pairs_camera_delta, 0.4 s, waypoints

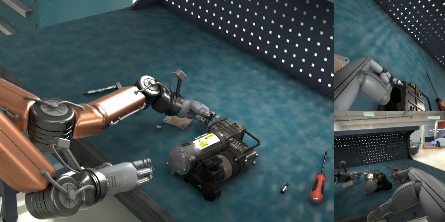R -87 111 1103, -3 -4 100, 99 -11 2, 81, tips 13 -10 103, 18 89 104, 3 90 105, -11 90 102. L 137 22 1493, 86 45 -23, -27 4 -96, 0, tips 18 -37 67, 15 -37 104, 5 -37 63, -9 -34 56. Camera 874, 9 -84 -54

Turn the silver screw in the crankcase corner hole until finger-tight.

R: position x=+0 y=+0 z=-1 rotation rx=+0.0 ry=+0.0 rz=+0.0 | L: position x=+4 y=-12 z=-7 rotation rx=-0.4 ry=-0.4 rz=+0.3 thumb thumb_x=+0 thumb_y=+0 thumb_z=+0 index index_x=+0 index_y=+2 index_z=-1 middle middle_x=+0 middle_y=+0 middle_z=+0 ring ring_x=+0 ring_y=+0 ring_z=+0
